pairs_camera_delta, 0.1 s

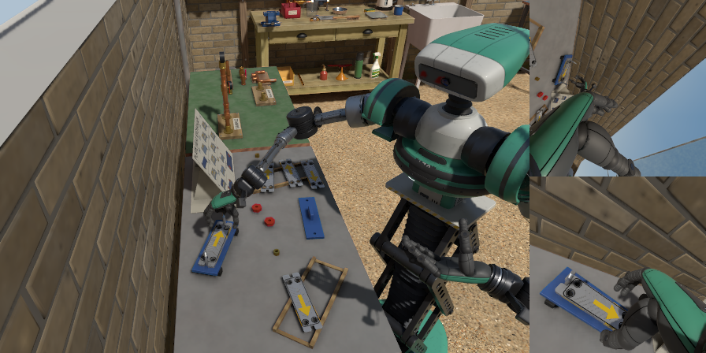R -139 157 1319, -1 82 57, -98 -11 14, 66, tips 15 6 124, 23 87 126, 6 87 125, -10 40 66, -21 39 59. L 349 119 818, -47 -88 -7, 83 -41 -39, 96, tips 15 12 123, 21 -106 124, 4 -106 125, -13 -107 122, -28 -104 102. Base. Camera 1028, -2 -81 -58

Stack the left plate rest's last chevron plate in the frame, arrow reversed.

R: position x=+37 y=+19 z=-31 rotation rx=+0.0 ry=-2.8 rz=-2.9 grip=+1 thumb thumb_x=+0 thumb_y=+0 thumb_z=+0 index index_x=+0 index_y=+0 index_z=+0 middle middle_x=+0 middle_y=+0 middle_z=+0 ring ring_x=+0 ring_y=+0 ring_z=+0 little little_x=-1 little_y=+0 little_z=+0 | L: position x=+0 y=+0 z=+0 | base forward=+0 left=+0 turn_left=+0.0
